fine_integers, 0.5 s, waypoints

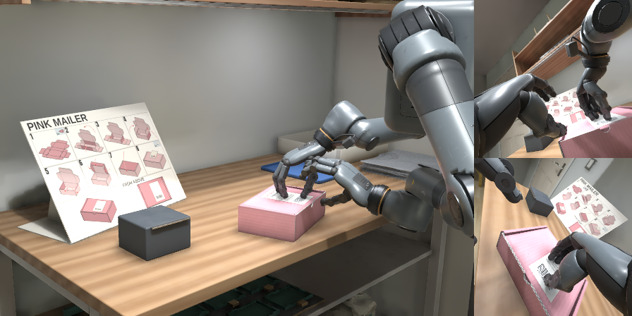R 381 -56 882, 7 4 -100, 87 49 8, 32, tips 16 24 123, 26 71 125, 6 75 126, -15 71 121. L 284 35 937, 89 -17 -42, -45 -14 -88, 62, tips 17 -7 124, 27 -85 125, 6 -86 124, -16 -86 121. Base. Camera -160 1202 1292, 48 -85 -23, -87 -49 1
38119,-5577,88223,15550,26813,1113,3193,1583,2425,12286,2569,7073,12471,560,7463,12640,-1470,7061,12105,28436,3549,93720,-16104,15665,-11975,6220,1685,-718,12385,2707,-8546,12499,560,-8629,12443,-1608,-8590,12084,0,0,0

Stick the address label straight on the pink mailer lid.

42274,-9465,92893,15601,27208,920,6927,1728,360,12333,2746,8809,12477,560,8877,12456,-1597,8812,12112,28574,3554,93685,-16120,15674,-11965,6208,1703,-791,12383,2668,-8572,12498,560,-8586,12438,-1602,-8612,12085,1,1,3
